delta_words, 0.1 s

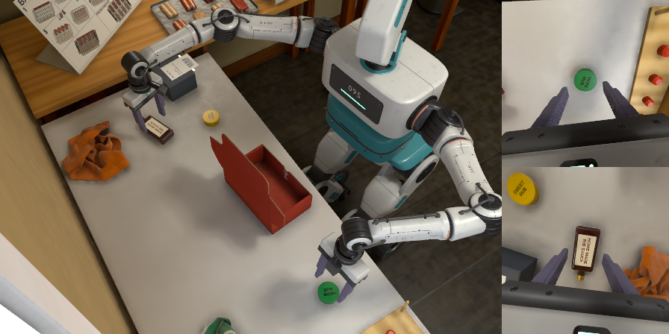R -368 1322 1056, 1 100 1, -63 1 -78, 76. L 166 1320 485, -14 99 -10, 60 1 -80, 76. Base. Camera 1388, -3 84 55, 100 3 0

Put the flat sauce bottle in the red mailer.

R right 2 down 14 near 1 cw 1 L down 13 near 2 B500500500
